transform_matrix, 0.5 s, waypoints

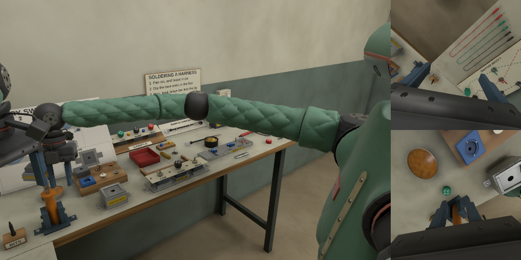R 938 60 97, -9 13 -99, -85 -53 1, 37. L 754 314 262, 0 0 -100, 0 100 0, 110. Base. Camera 324 563 535, 30 -88 -37, -95 -31 -1
right matrix: 0.517 -0.851 -0.090 0.938 -0.841 -0.525 0.132 0.060 -0.159 0.008 -0.987 0.097; gripper: 0.037
left matrix: -1.000 0.000 -0.002 0.754 0.000 1.000 0.001 0.314 0.002 0.001 -1.000 0.262; gripper: 0.110
base: 0.000 0.000 0.000

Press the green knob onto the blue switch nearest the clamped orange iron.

right matrix: 0.593 -0.798 -0.105 0.959 -0.786 -0.602 0.137 0.081 -0.172 0.001 -0.985 0.056
left matrix: -1.000 0.000 -0.002 0.754 0.000 1.000 0.001 0.313 0.002 0.001 -1.000 0.262
base: 0.000 0.000 -0.001
